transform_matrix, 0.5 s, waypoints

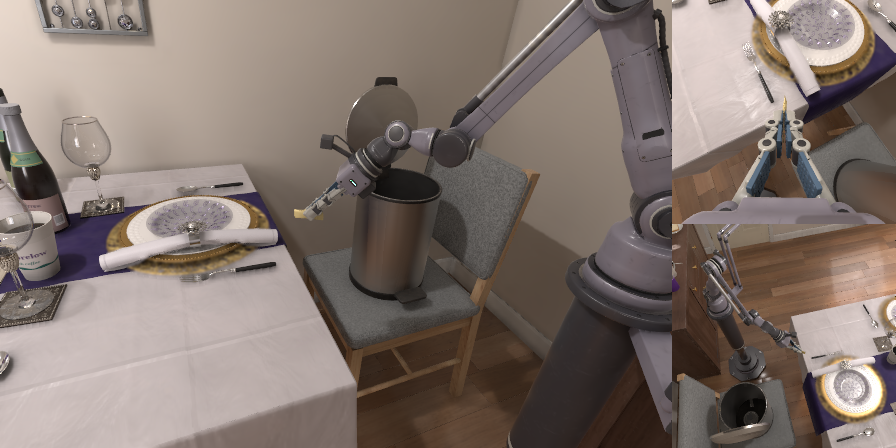R 569 -2 133, 64 20 -74, 30 -96 0, 1. Camera 271 641 504, 31 -81 -49, -92 -38 6
matrix: 0.707 0.296 0.643 0.569 0.220 -0.955 0.199 -0.002 0.673 0.001 -0.740 0.133; gripper: 0.001

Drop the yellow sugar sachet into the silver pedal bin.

matrix: 0.735 -0.035 0.677 0.514 -0.026 -0.999 -0.024 -0.191 0.678 0.000 -0.735 0.132; gripper: 0.000
